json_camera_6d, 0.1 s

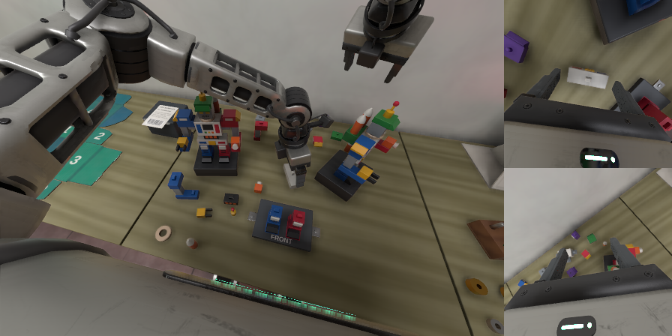R 260 -219 385, 39 8 92, 77 51 -37, 79. L 123 -1 505, 20 55 81, 15 80 -58, 97. Base. Head 12 54. Camera 456, 0 -59 -81
{"right": {"position": [0.260, -0.219, 0.385], "rotation": [0.500, -0.855, -0.141, 0.773, 0.514, -0.372], "gripper": 0.079}, "left": {"position": [0.123, -0.001, 0.505], "rotation": [0.968, -0.240, -0.078, 0.151, 0.800, -0.581], "gripper": 0.097}, "base": [0.000, 0.000, 0.000], "head": [0.210, 0.941]}

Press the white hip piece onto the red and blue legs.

{"right": {"position": [0.260, -0.219, 0.384], "rotation": [0.500, -0.854, -0.141, 0.773, 0.514, -0.372], "gripper": 0.079}, "left": {"position": [0.123, 0.001, 0.506], "rotation": [0.967, -0.241, -0.083, 0.150, 0.802, -0.578], "gripper": 0.097}, "base": [0.000, 0.000, 0.000], "head": [0.209, 0.941]}
